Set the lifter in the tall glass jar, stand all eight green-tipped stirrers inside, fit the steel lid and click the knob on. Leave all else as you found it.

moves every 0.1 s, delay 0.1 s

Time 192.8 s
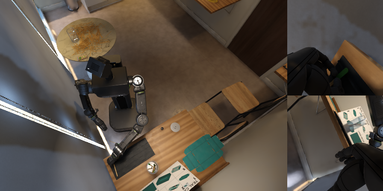C565 R403852333510589456583468455080t513490603i518589604m503590605r489590602l476588586e348810429 L436840256511596474589502546001t515472590i516454592m505463556r492465550l482467546e499785333

L529445496510489519500
L534445495511488521500
L537447495511488521500
L538447494510488521500
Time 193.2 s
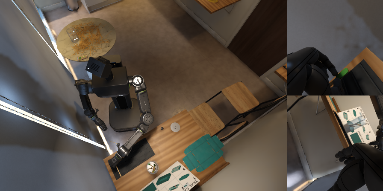C565 R403851333510589456583468455080t513490603i518589604m503590605r489590602l476588586e348810429 L443824255495599484581513557001t515472590i516454592m505463556r491465550l482466545e509780333

L539448494510488521500
L539449494510487521500
L539450495511487521500
L539450495511487521500
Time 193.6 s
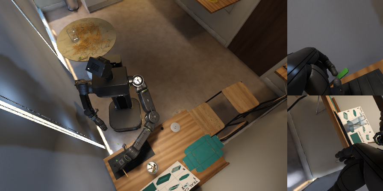C565 R403851333510589456583468455080t513490603i518589604m503590605r489590602l476588586e348810429 L454807253474596493569524569001t515472590i516454592m505463556r491465550l482466545e519777335

L539450495511488521500
L539450495510488521500
L539450495510488521500e517487506
L540450495510488521500e516485505
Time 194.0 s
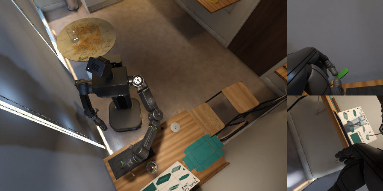C565 R403851333510589456583468455080t513490603i518589604m503590605r489590602l476588586e348810429 L466791251453588499552528581001t515472590i516454592m505463556r491465550l482466545e525774338

L540451495510488521500
L540452495510487521500
L540453495510487521500
L541454495511487521500
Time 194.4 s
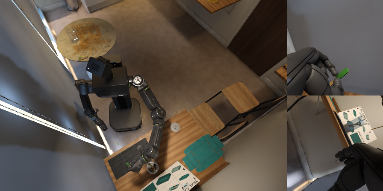C565 R403851333510589456583468455080t513490603i518589604m503590605r489590602l476588586e348810429 L478775249434575500534529590001t515472590i516454592m505463556r491465550l482466545e530770339

L542455495511488521500
L544456495510488521500
L546459495510488521500
L548462495510487521500
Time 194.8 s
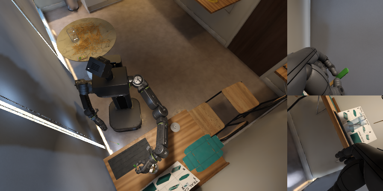C565 R403851333510589456583468455080t513490603i518589604m503590605r489590602l476588586e348810429 L491761247419558498515523596001t515472590i516454592m505463556r491465550l482466545e533765340

L550473494510487521500
L552487494510487521500
L550508494510487521500
L544527496510488520500
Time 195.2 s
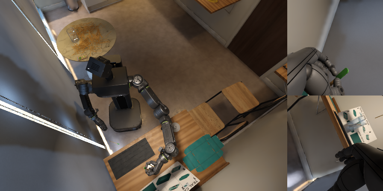C565 R403851333510589456583468455080t513490603i518589604m503590605r489590602l476588586e348810429 L506751245408539492497514599001t515472590i516454592m505463556r491465550l482466545e535762341

L535538497508490516500
L525538498506493512500
L515527499504495507500e502511503
Le502504502
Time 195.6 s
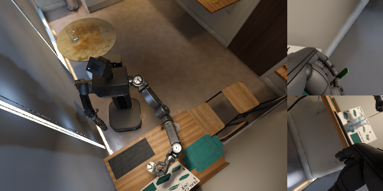C565 R403851333510589456583468455080t513490603i518589604m503590605r489590602l476588586e348810429 L519759243404522484484502599001t515472590i516454592m505463556r491465550l482466545e536767343

L502505501
hold
hold
hold
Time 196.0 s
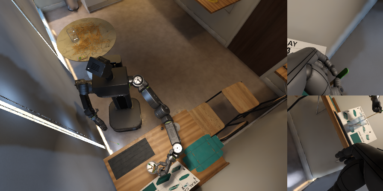C565 R403851333510589456583468455080t513490603i518589604m503590605r489590602l476588586e348810429 L520763243404519482482500598001t515472590i516454592m505463556r491465550l482466545e537768344

hold
hold
L499499502
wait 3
L497507502501500503500
L496517502501500505500
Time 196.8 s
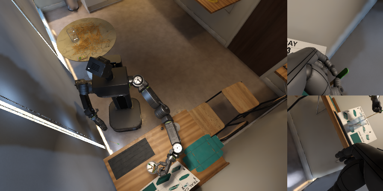C565 R403851333510589456583468455080t513490603i518589604m503590605r489590602l476588586e348810429 L520763243404519482482500598001t515472590i516454592m505463556r491465550l482466545e537769344

L496529502
L498539503
L502547506
L505552510
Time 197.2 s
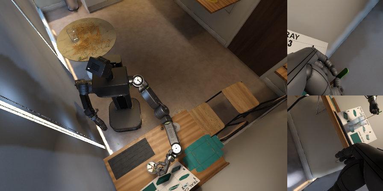C565 R403851333510589456583468455080t513490603i518589604m503590605r489590602l476588586e348810429 L519771243403515482482498598001t515472590i516454592m505463556r491465550l482466545e536773345

L507550513
L507545514
L505537511
L503530508
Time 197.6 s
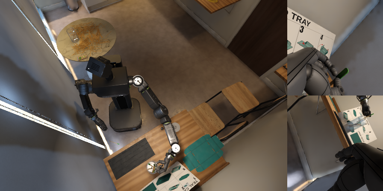C565 R403851333510589456583468455080t513490603i518589604m503590605r489590602l476588586e348810429 L522786246403515482481498598001t515472590i516454592m505463556r491465550l482466545e536781347

L500519504
hold
hold
hold
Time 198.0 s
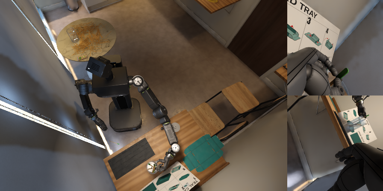C565 R403851333510589456583468455080t513490603i518589604m503590605r489590602l476588586e348810429 L522794247403515482482498598001t515472590i516454592m505463556r491465550l482466545e535784348

hold
Lt501497499
Lt500499500i500501500
Lt500501500i500499500
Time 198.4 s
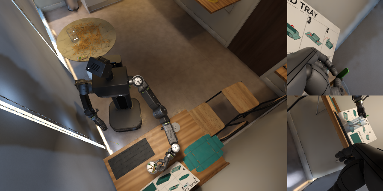C565 R403851333510589456583468455080t513490603i518589604m503590605r489590602l476588586e348810429 L522795247403515482482498598001t515472591i516454592m505463556r491465550l482466545e534784348

Lt500501500i500498500
Lt500503500i500497500
Lt500507500i499491500m500500503r500500502l500501502
Lt499509500i498489500m500500504r500500503l501501502
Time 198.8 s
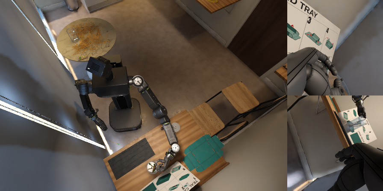C565 R403851333510589456583468455080t513490603i518589604m503590605r489590602l476588586e348810429 L522795247403515482482498598006t515475591i516450592m505463557r491465550l482466545e534784348

Lt499505500m500500505l501501503
Ll501501502
Li500499499m500500502r500500502l500501502
hold
Lm500500501l500500501
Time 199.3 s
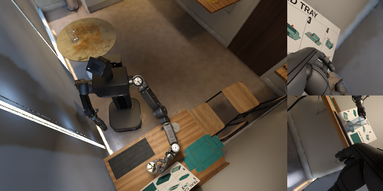C565 R403851333510589456583468455080t513490603i518589604m503590605r489590602l476588586e348810429 L522795247403515482482498598015t514480591i514441592m505463562r491465554l482468549e535784348

L500498501r500501501
L500496501
L500495501l500500501
L499495502r500500501
hold
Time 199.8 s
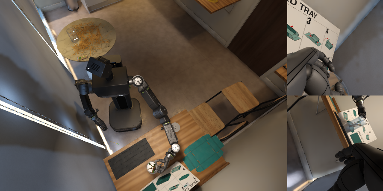C565 R403851333510589456583468455080t513490603i518589604m503590605r489590602l476588586e348810429 L522794247403515482482498598015t514480591i514441591m505463562r491466555l482468550e535784348

hold
hold
hold
L500497501
L501494503
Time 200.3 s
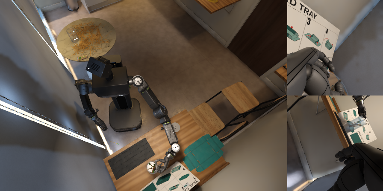C565 R403851333510589456583468455080t513490603i518589604m503590605r489590602l476588586e348810429 L522793248403515482482498598015t514480591i514441591m505463562r491466556l482468550e535784348

L508488517498501499500
L515483534496502497500e532508536
L521483552493505493500
L524486564489507489500
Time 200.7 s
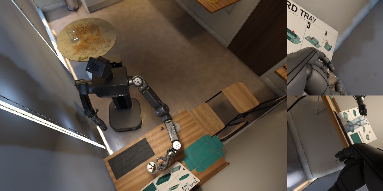C565 R403852333510589456583468455080t513490603i518589604m503590605r489590602l476588586e348810429 L525790253403517483482501598015t514480591i514441591m505463562r491466556l482468550e539785353

L523490570487509487500
L523492572485509486500
L522494573484510485500e530497561
L521496573484510485500
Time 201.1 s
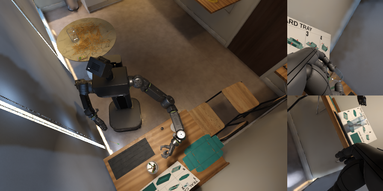C565 R403851333510589456583468455080t513490603i518589604m503590605r489590602l476588586e348810428 L533787274405528487491516598015t514480591i514441591m505463562r491466556l482468550e552788371

L516500574484510485500
L509505574484510485500e515496562
L497511573484510485500e506505562
L486517570485510485500e497513560
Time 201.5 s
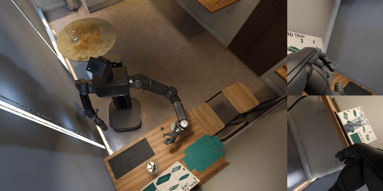C565 R403851333510589456583468455080t513490603i518589604m503590605r489590602l476588586e348810428 L538788297410541490504533594015t514480591i514441591m505463562r491466556l482468550e559786391

L475524566485510485500
L467529561485510485500
L460533555484510485500
L455535549484510485500
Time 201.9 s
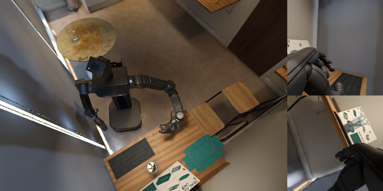C565 R403851333510589456583468455080t513490603i518589604m503590605r489590602l476588586e348810428 L531796317416554490520546586015t514480591i514441591m505463562r491466556l482468550e558791410

L450537544484509485500e476522540
L447538540484509485500
L445539537484509485500
L443539533485509485500
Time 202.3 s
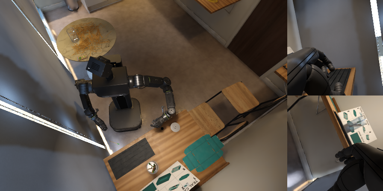C565 R403851334510589456583468455080t513490603i518589604m503590605r489590602l476588586e348810428 L515809331425565488536555575015t514480591i514441591m505463562r491466556l482468550e550798423

L442539531485509485500
L441540528485509485500e476514523
L440540526484509485500
L439540525484509485500e482508517
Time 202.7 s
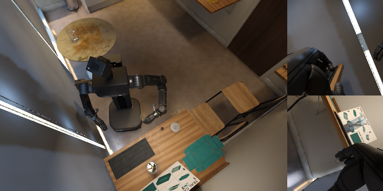C565 R403851334510589456583468455080t513490603i518589604m503590605r489590602l476588586e348810428 L498822340435574483552559561015t514480591i514441591m505463562r491466556l482468550e542804432

L439539523484509485500e483507513
L441538522485509485500
L447534518488507488500
L456528515491505491500
